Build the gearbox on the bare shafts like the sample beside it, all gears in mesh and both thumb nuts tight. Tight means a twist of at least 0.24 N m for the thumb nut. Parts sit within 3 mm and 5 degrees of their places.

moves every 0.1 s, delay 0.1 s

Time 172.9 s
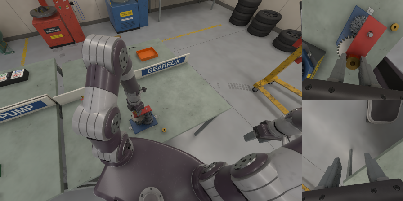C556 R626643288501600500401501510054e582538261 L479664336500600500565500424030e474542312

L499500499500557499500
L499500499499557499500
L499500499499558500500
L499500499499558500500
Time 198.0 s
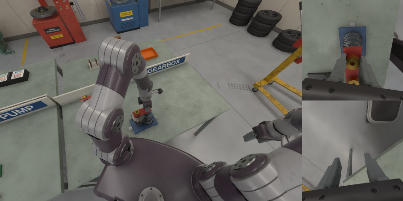C556 R626644288501600500401501510054e583538261 L494664343500600501512501401031e482545313

L499500498500558500500
L499499498500558500500
L499499498499558500500
L499500498500557500500
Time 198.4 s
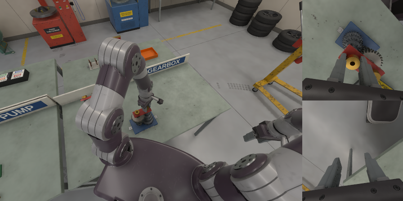C556 R626644288501600500401501510054e583538261 L494664343501600501434501425031e482545313

L499500498500557500500
L499499499500558500500
L499499499500558500500
L500500499500557500500
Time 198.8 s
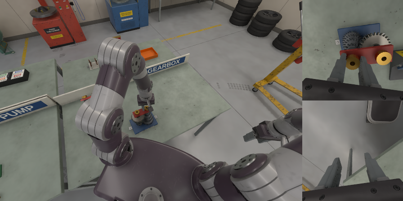C556 R626644288501600500401501510054e582538261 L494664343501600501400501497031e482545313

L500500499500557500500
L500499499500558500500
L500499499500558500500
L500500498500558500500
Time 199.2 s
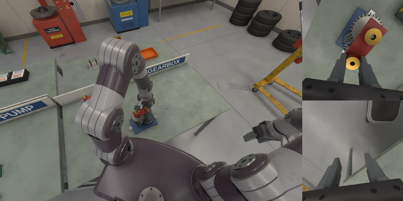C556 R626644288501600500401501510054e583538261 L494664343501600500430500572031e482545313

L500500498500557500500
L500499498500558500500
L500499498500558500500
L500500498500558500500
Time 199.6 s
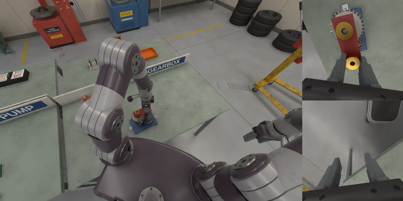C556 R626644288501600500401501510054e583538261 L494664343501600500506500600031e482545313

L500500498500557500500
L500499498500557500500
L500499498500558500500
L500500497500558500500
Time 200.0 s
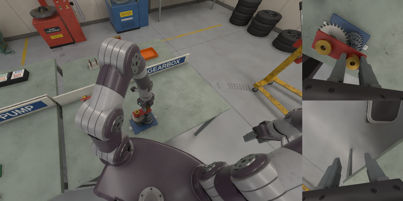C556 R626644288501600500401501510054e583538261 L494664343500600500577500563031e482545313

L500500497500558500500
L500499497500554500500
L500499497500535500500
hold
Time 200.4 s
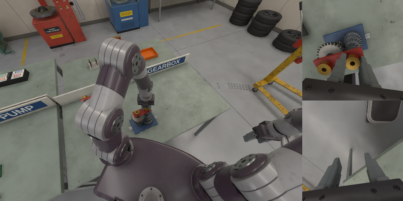C556 R626644288501600500401501510054e583538261 L494664343500600500600500491031e482545313

L500499497500502500500
hold
L500499499
hold
hold
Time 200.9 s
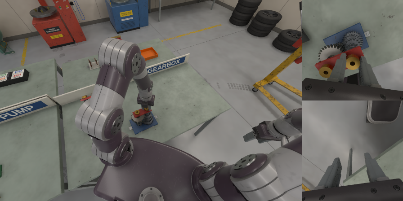C556 R626644288501600500401501510054e583538261 L494664343500600500599500485031e482545313

hold
L500499499500500500500
hold
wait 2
L500499499500496500511
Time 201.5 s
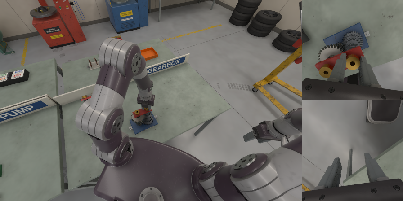C556 R626644288501600500401501510054e583538261 L494664343500600500599500485031e482546313

L500499498500476500500
L499499497500455500500
L499500498500445500500
L499500499500443500500
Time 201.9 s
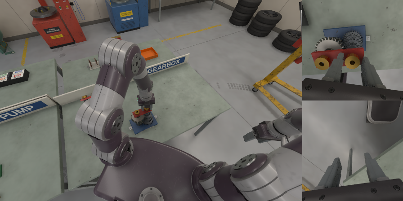C556 R626644288501600500401501510054e582538261 L494664343500600500596500527042e482545313

L499499499500442500500
L499499499500442500500
L499499499500442500500
L499499499500442500500
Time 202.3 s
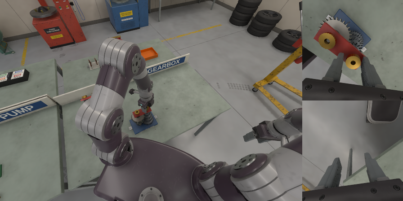C556 R626644288501600500401501510054e583538261 L494664343500600500545500589042e482545313

L499499499500443500500
L499500500500443500500
L499500500500443500500
L499499499500442500500
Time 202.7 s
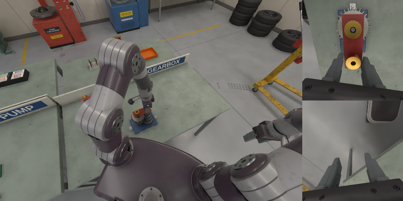C556 R626644288501600500401501510054e583538261 L494664343501600500465500594042e482545313

L499499499500442500500
L499499499500442500500
L499500499500443500500
L500499499500443500500
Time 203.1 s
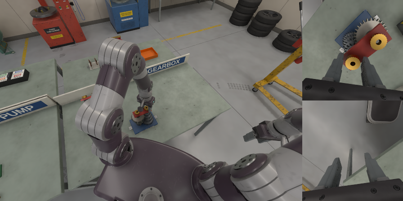C556 R626644288501600500401501510054e582538261 L494664343500600500407500537042e482545313

L500499499500442500500
L499499499500442500500
L499500499500442500500
L499500499500443500500
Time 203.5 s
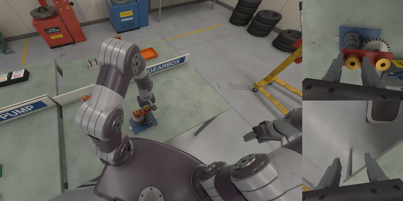C556 R626644288501600500401501510054e582538261 L494664343500600500410500456042e482545313

L499499499500443500500
L499499499501442500500
L499499499501442500500
L499500499500443500500
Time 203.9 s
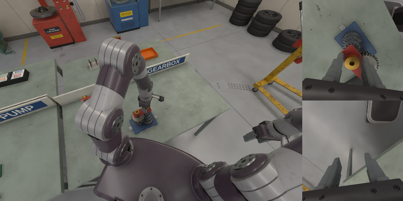C556 R626644288501600500401501510054e583538261 L494664343500600500471500404042e482545313

L499499500500443500500
L499499500500442500500
L499499499500442500500
L499500499500446500500
